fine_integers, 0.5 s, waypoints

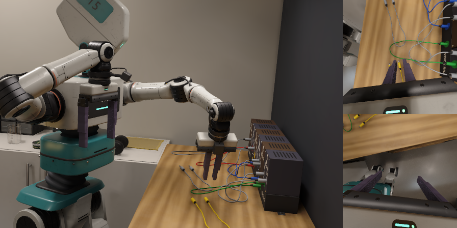R 280 -221 244, 0 0 -100, 0 -100 0, 128. L 533 93 93, -19 29 -94, 83 56 0, 22. Base. Camera 990 -1217 552, -42 89 -18, 90 44 6
27997,-22072,24400,31402,-1,16,12800,53250,9254,9261,-13268,-24867,-2392,2164,0,0,0

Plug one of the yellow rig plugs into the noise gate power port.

27985,-22050,24408,31417,-1,10,12800,53607,7762,9142,-12525,-25296,-2339,2164,-2,-2,0
